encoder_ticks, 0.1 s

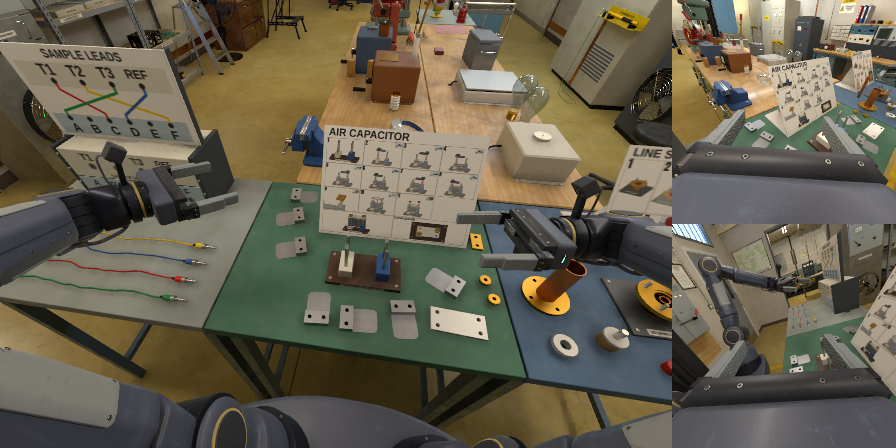R joints 38 17 19 101 52 97 72, 386 -175 271, -9 99 -7, 97 7 -24, 110. L joints 14 -2 -23 110 69 67 61, 450 304 282, 74 -64 -22, -66 -75 -3, 110. Torso joints 496. Base. Camera 51 11 630, 68 10 -73, 14 -99 0
2483,2244,2269,3198,2640,3152,2866,110,2204,2024,1783,3305,2835,2808,2744,110,496,0,0,2048

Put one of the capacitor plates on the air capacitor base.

2483,2244,2269,3198,2640,3153,2866,110,2170,2073,1819,3294,2895,2659,2696,110,496,0,0,2048
